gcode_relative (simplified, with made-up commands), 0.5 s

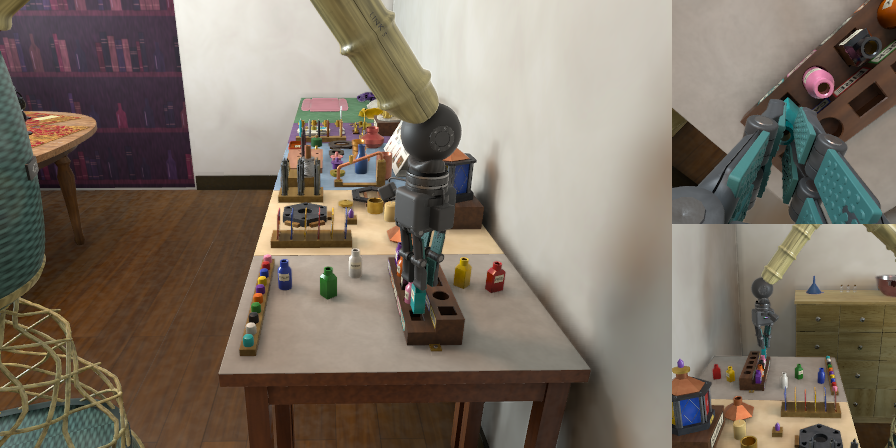R 786 -285 107, 0 -1 -100, 97 23 0, 10. Camera 430 -911 494, 29 87 -39, 95 -32 0

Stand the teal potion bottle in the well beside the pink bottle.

G91 G1 X-0.4 Y-0.2 Z-23.2 A-0.1 B-0.2 C-0.7 S0.2
